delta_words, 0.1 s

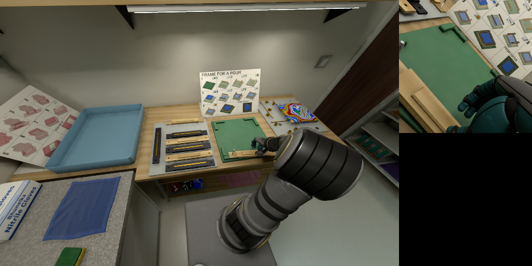R 295 584 396, 0 100 0, -13 0 99, 24, tips 15 24 105, 17 60 105, 4 61 105. Base. Head -9 49. Camera 654, 0 75 66, 100 0 0

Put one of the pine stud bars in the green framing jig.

R left 1 down 2 cw 1 open 1t499496500i500501500m500500500 B500500500 E500499
